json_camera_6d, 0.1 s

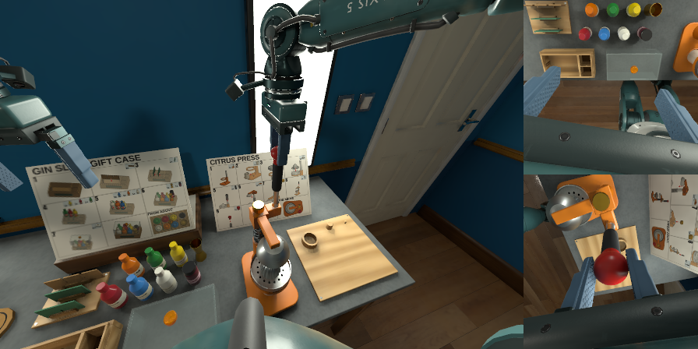R 37 -44 386, 0 80 60, -27 -58 77, 35. L -338 9 276, 0 79 61, 100 -4 4, 110. Base. Camera 617, 0 -80 -60
{"right": {"position": [0.037, -0.044, 0.386], "rotation": [-0.962, 0.168, -0.218, -0.275, -0.579, 0.768], "gripper": 0.035}, "left": {"position": [-0.338, 0.009, 0.276], "rotation": [-0.057, -0.608, 0.792, 0.998, -0.035, 0.045], "gripper": 0.110}, "base": [0.000, 0.000, 0.000]}

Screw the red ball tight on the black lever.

{"right": {"position": [0.037, -0.043, 0.387], "rotation": [-0.962, 0.170, -0.216, -0.275, -0.585, 0.763], "gripper": 0.048}, "left": {"position": [-0.338, 0.009, 0.276], "rotation": [-0.057, -0.608, 0.792, 0.998, -0.036, 0.045], "gripper": 0.110}, "base": [0.000, 0.000, 0.000]}
